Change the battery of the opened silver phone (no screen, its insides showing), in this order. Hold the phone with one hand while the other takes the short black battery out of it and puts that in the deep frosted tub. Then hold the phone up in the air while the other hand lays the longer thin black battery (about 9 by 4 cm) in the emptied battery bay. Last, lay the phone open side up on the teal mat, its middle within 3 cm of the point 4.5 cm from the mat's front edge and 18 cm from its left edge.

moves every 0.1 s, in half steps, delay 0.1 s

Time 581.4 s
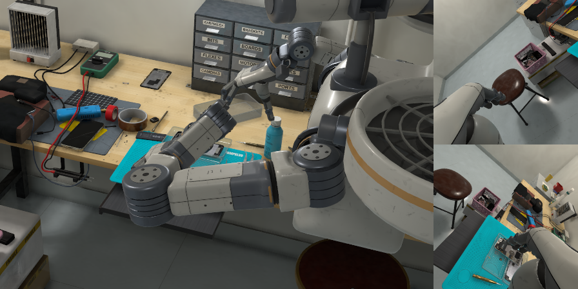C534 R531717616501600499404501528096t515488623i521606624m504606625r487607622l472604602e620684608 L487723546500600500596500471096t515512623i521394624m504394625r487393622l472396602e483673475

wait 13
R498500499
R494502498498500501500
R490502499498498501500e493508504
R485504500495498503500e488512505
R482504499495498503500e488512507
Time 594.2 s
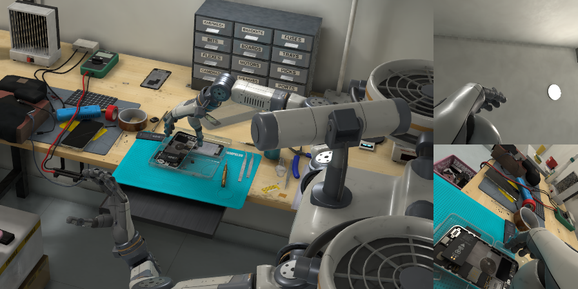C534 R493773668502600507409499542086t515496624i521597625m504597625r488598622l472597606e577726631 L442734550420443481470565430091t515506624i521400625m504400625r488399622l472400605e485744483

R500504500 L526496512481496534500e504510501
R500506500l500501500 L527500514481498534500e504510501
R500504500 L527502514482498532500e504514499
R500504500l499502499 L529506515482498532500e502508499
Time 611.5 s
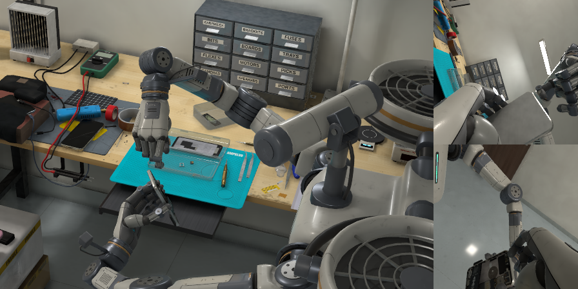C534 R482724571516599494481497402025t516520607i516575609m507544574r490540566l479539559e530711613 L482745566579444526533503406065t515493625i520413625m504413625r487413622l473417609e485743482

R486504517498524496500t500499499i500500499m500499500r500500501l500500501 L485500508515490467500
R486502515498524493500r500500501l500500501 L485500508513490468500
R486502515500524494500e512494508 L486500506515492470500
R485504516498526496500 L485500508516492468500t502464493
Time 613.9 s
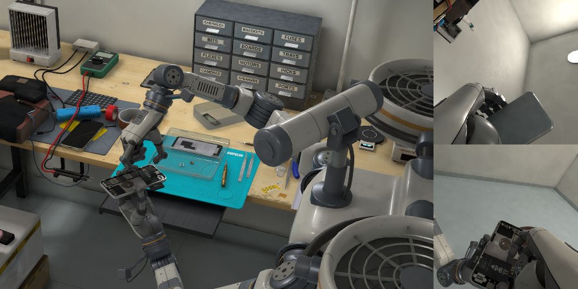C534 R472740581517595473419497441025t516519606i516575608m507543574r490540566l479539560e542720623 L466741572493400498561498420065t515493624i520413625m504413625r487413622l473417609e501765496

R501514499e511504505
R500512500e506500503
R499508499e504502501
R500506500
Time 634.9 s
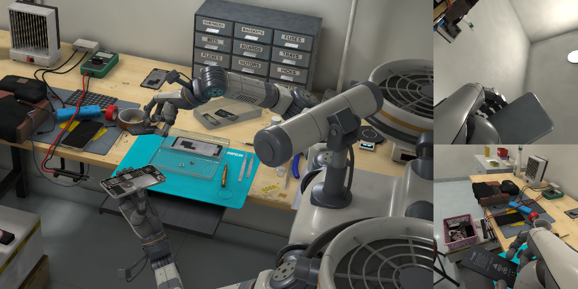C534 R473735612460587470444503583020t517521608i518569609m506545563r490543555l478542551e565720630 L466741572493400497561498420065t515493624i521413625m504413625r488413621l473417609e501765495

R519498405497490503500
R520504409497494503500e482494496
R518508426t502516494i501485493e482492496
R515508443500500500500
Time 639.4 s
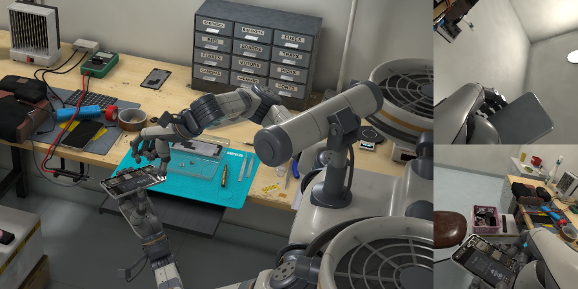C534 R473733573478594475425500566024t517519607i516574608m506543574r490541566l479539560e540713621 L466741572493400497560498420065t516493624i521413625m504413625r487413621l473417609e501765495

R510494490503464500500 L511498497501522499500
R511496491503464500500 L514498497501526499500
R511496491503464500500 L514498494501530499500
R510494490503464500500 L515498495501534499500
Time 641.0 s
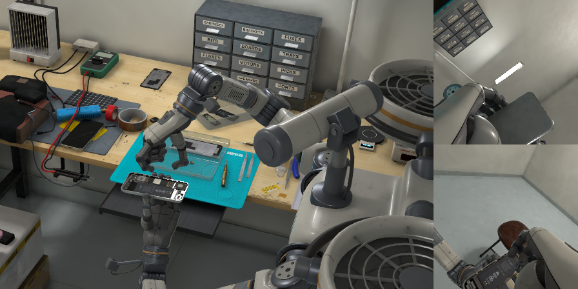C534 R483728564508597475408498462024t517519607i516574608m506543574r490541566l479539560e544717623 L479741568489401504470500405065t516493624i521413625m504413625r487413621l473417609e491756485

R511496488503462500500 L517498494501532499500
R511496488504462498500 L515498495501532499500t499463493i500520498
R512494490503466500500 L515498495501532499500
R511494491503468500500 L513500495501528499500
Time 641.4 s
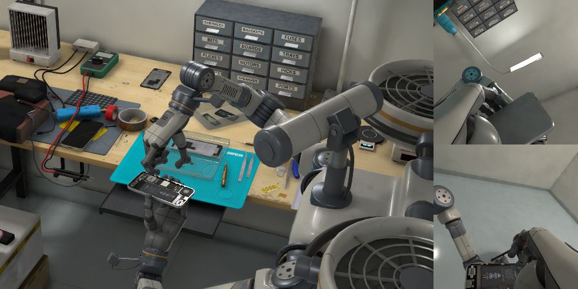C534 R486726562514597481422499438024t517519607i516574608m506543574r490541566l479539560e540718621 L482741567489401506448501415065t515493624i521414625m504413625r487413621l473417609e490754486

R508496491503472500500 L511498497501522499500
R505496491503478500500 L508500497500516500500
L506500497500510500500
hold
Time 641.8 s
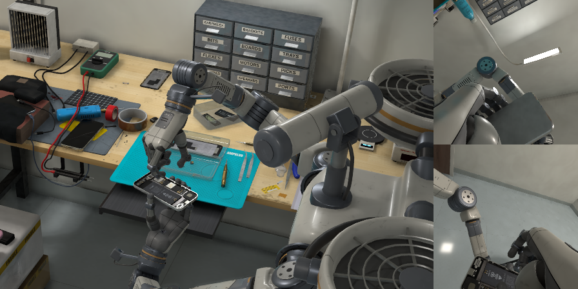C534 R488725560517597486435500424024t517519607i516574608m506543574r490541566l479539560e537717619 L485741566490401507435501424065t514493624i521414625m504413625r487413621l473417609e490753487

R501500501500500500500
L499498501t502463494
hold
Rt500498504i500503506m500500505r500499501
Rt502491512i500513514m499503520r500497512l500499504
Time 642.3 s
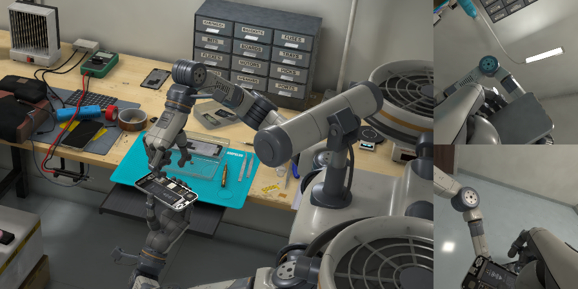C534 R488725561517597486435500424025t517519608i516575610m506543575r490541566l479539560e537718619 L485741566490401507434502425065t515493625i521414625m504413625r487413621l473417609e490753488

Rt501480517i501524516m498524542r498507538l500501526
Rt498473512i503526509m498555544r496545553l497524546
Rt500479504i505516501m499552528r496562541l492558539
Rt498490499m500537508r498551516l493562515
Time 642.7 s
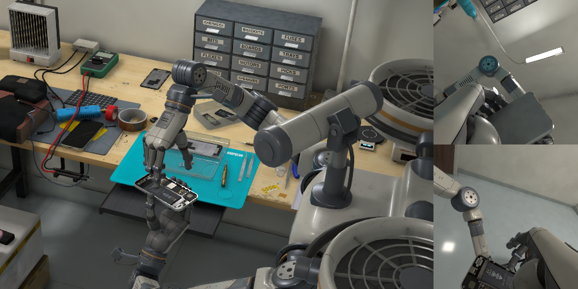C534 R488726561517597486435500424089t516492624i519604624m504589625r486577622l476563608e537718619 L485741566490401507434502425065t515493625i521414625m504413625r487413621l473417609e490753488

Rt499496499i502502500m500517500r501529500
Rr501512498l500514494
Rr501507499l500505497
hold
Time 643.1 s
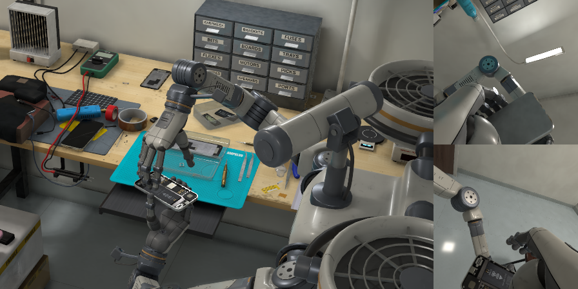C534 R488725561517597486435500424096t515488623i521606624m504606625r487607622l472602604e537718619 L485741566490401507434502425065t515493625i521414625m504413625r487413621l473417609e490753488

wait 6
Lt503463493
hold
hold
hold
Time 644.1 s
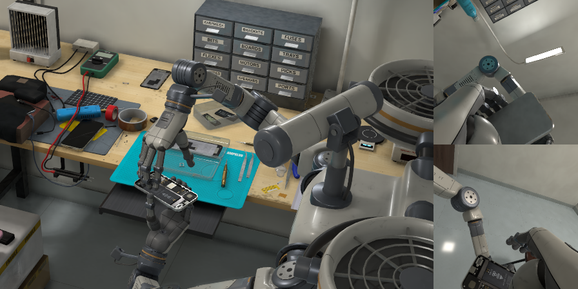C534 R488725561517597486435500424096t515488623i521606624m504606625r487607622l472602604e537718619 L485741566490401507434502425065t516493625i521414625m504413625r487413621l473417609e490753488

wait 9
Lt500463493
hold
hold
hold
hold
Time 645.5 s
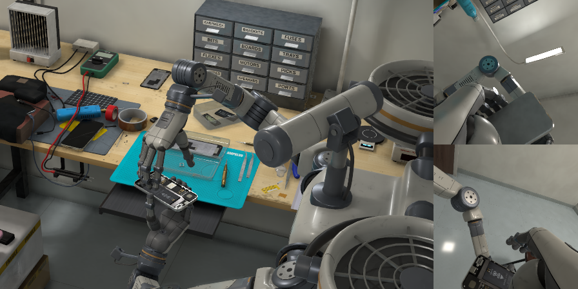C534 R488725561517597486435500424096t515488623i521606624m504606625r487607622l472602604e537718619 L485741566490401507434502425065t516493624i521414625m504413625r487413621l473417609e490753488

hold
hold
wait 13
R507510493499500499500t500506501i500493501m500495500r500495500l500498501
R515522487500500497500
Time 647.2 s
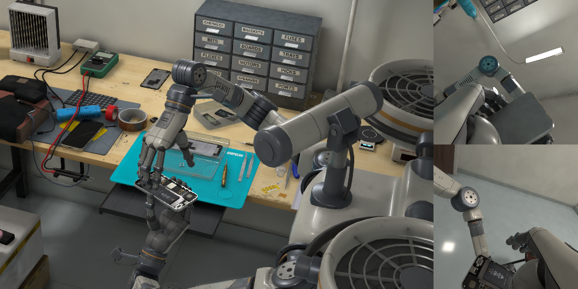C534 R488726560517597485435500424096t515490623i521604625m504605625r487606622l473601604e537718619 L485741566490401507434502425065t516493624i521414625m504413625r487413621l473417609e490753488

R522530482501500496500m500495500r500495500
R525532479500502494500t500505501i500498500m500499500r500497500
R522534482t500501500i501500500m500498500
R515536487t500503500i500497500m500495500r500495500l499499501
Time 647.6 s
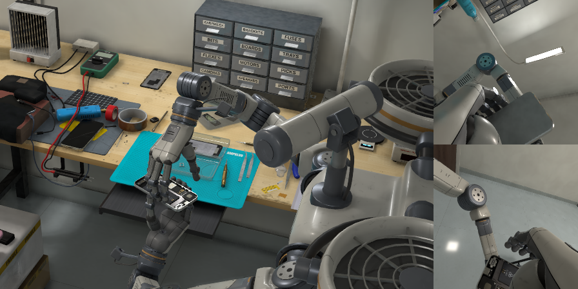C534 R494733556520597485434502425088t516496625i521598625m504601625r487600622l473598606e540722621 L485741566490401507434502425065t516493624i521414625m504413625r487413621l473417609e490753488

R508532494t500507501i500495501m500498500r500496500
R504524498t499503500i500497500m500496500r500496500l500499501
R500514500t500507501i500496501m500498500
R500510500t500498500i500501500m500499500 Lt499463493r501505500
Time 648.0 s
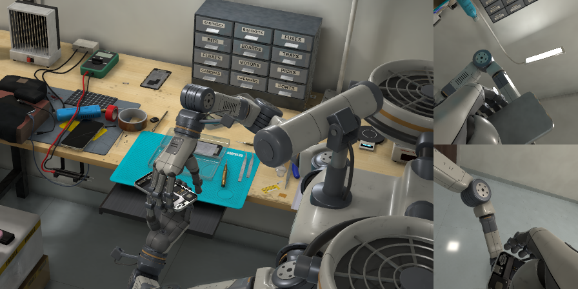C534 R495739555520597485434502425079t515501625i521594626m504596625r487596622l473596607e541724622 L485741566490401507434502425065t516493624i521414625m504413625r487413621l473417609e490753488

Rt500498499m500499500
hold
Rt500503499i500496499m500494500r500494500l500494502
Rt500512500i500490499m500488500r500488500l500488502
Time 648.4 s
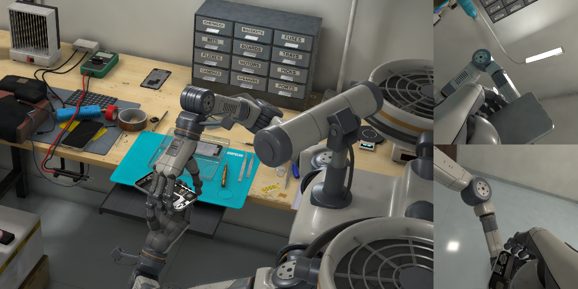C534 R495739555520597485434502425079t515500624i521594626m504594625r488594622l473593608e541725622 L485741566490401507434502425065t514493624i521414625m504413625r488413621l473417609e490753488

Rt500513500i500490500m500488500r500488500l499493501
Rt500504500i500499500m499500500r500495500l499502499
Rt500517500i500495501m500499500r500499500l500499500
Rt501532497i500488500m500495499r500497500 Lt502463494
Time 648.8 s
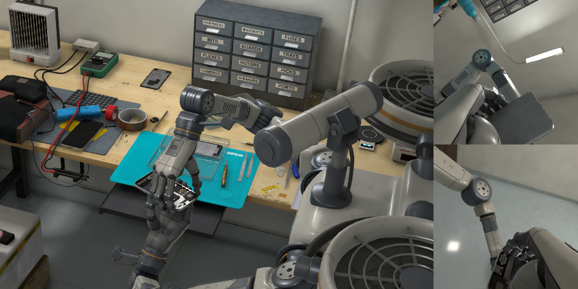C534 R495739555521597485434502425068t515505624i521588625m504588625r487587622l472588609e541725622 L485741566490401507434502425065t515493624i521414625m504413625r488413621l473417609e490753488

Rt502538494i499482499m501491499r500495500l500496501
Rl500498501
Rt502537493i500480498m500489498l500496501 L500500500
Ri500480498r501494500l501497501
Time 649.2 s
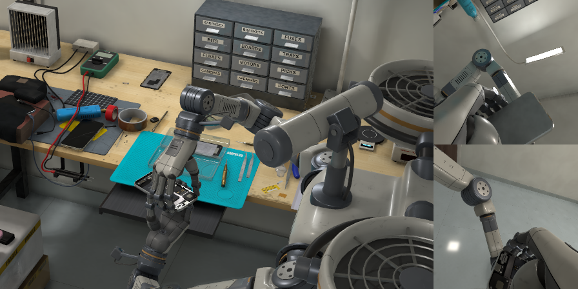C534 R495739555520597485434502425065t516508625i521587626m504588625r487588622l472588609e541725622 L485741566490401507434502425065t516493625i521414625m504413625r488413621l473417609e490753488

hold
Lt500472496i499515499m500509499r500504500
Lt500490500i500505500m500503500r500501500
Lt500501500i500499500m500499500r500499500l500499500
Lt500503500i500497500m500497500r500497500l500497500
Lt500504500i500495500m500495500r500495500l500494500
Lt500512499i500490500m500487500r500488500l500486496
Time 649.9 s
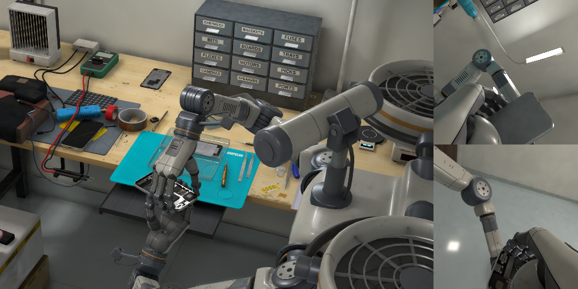C534 R495739555520597485434502425065t516507625i521587625m504588625r487588622l472587609e541725622 L485741566490401507434502425071t516496624i521410625m504411625r488411622l473415609e490753488

Rt500537493m501489499l500499500 Lt500509500i500489500m500490500r500491500
Lt499505500i500495500m500496500l500493497
Ll499497499
Li500502500
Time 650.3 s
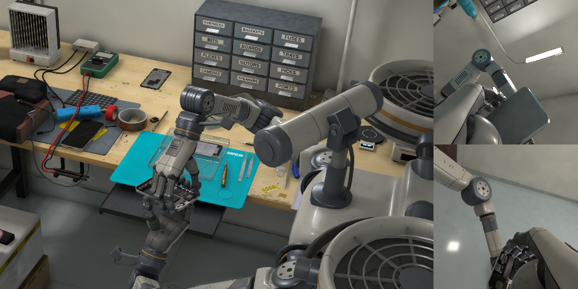C534 R495739555520597485434502425065t516508625i521587625m504588625r488588622l473586610e541725622 L485741566490401507434502425089t515505624i521401625m504402625r488401622l472401605e490753488

Lt500499500
Rt499537493l500499500
hold
L500506500
R500496500503500503500 L500532500
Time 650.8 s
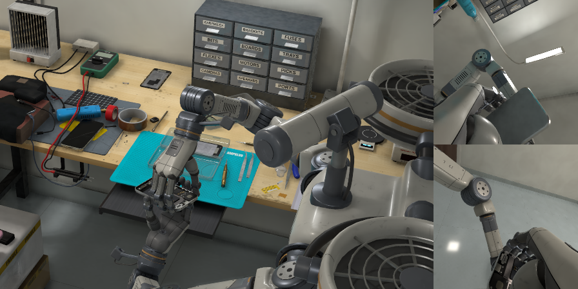C534 R495739555520597485434502425065t515508625i521587625m504588625r488588622l473585609e541725622 L485741566490401507434502424087t515504624i521402625m504402625r488401622l472401605e490753488

R501492499506500508500 L500558494
R503488497509500514500e504480504 L494564472
R503486503510498518500e510480507 L486556448
R506488525509496514500 L481538438
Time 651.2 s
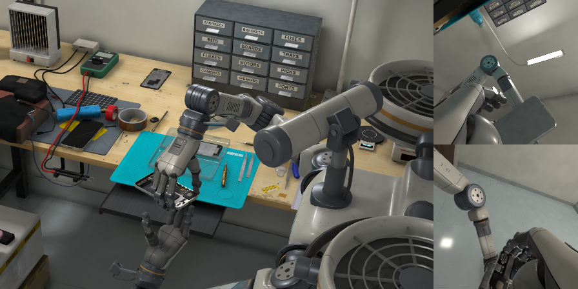C534 R495737555512599491435501424065t515508625i521587625m504588625r488588622l473585609e543722623 L483754560490401507434502425087t515504624i521402625m504402625r488401622l472401605e494760489

R507492551506492508500 L484520447
R510494570503488503500 L492510468
R512500580500486500500 L498502490
R511508585500486500500
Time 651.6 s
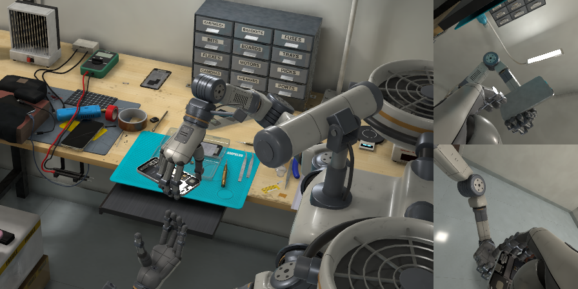C534 R497736569508599494441500420065t515508625i521587625m504588625r488588622l473585609e551723627 L481757553490401507434502425087t515504624i521402625m504402625r488401622l472401605e494761484

R510514586500488500500
R509518583500488500500
R509522583503488500500
R509526580503488500500
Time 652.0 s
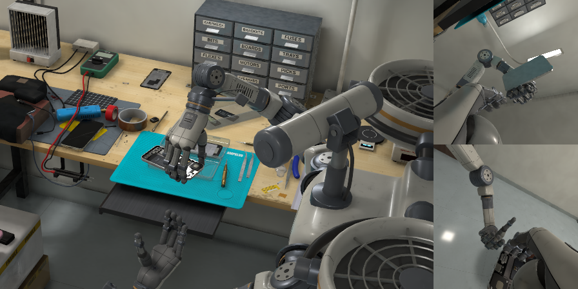C534 R499740588509599495448500415065t515508625i521587625m504588625r488588622l473585609e559726629 L481756553490401507434502425087t515504624i521402625m504402625r488401622l472401605e494761484

R509532578501488499500
R509540575500488500500
R506550569500488500500
R505560559501490501500e517506502
